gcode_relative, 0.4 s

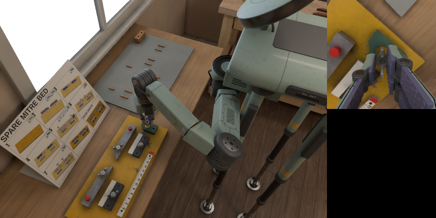R 481 227 84, 1 0 -100, -76 -65 0, 15. Base. Camera 160 802 1007, 24 -57 -79, -92 -40 1

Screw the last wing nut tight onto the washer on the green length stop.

G91 G1 X1.6 Y-0.6 Z-10.4 A0.0 B0.0 C0.0 S0.3
